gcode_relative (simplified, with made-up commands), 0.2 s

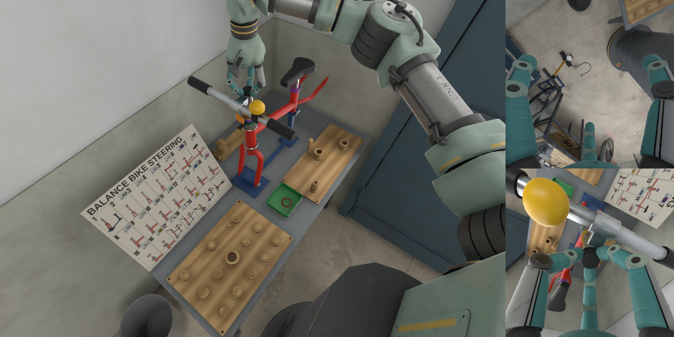R 589 -404 449, 0 0 -100, 99 -15 0, 21, tips 0 -18 146, 17 9 146, -15 9 146. L 408 349 594, 0 0 -100, 0 -100 0, 142, tips 0 82 147, 71 -41 147, -71 -41 147. Base. Camera 246 47 897, 34 -45 -82, -82 -57 -3

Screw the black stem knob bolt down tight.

T1 G91 G1 X0.0 Y0.0 Z0.0 A0.0 B0.0 C3.8 S7.7
T1 M100 (thumb) 0.0 -13.1 6.0
T1 M100 (index) 17.0 8.1 9.0
T1 M100 (middle) -15.1 8.9 8.0
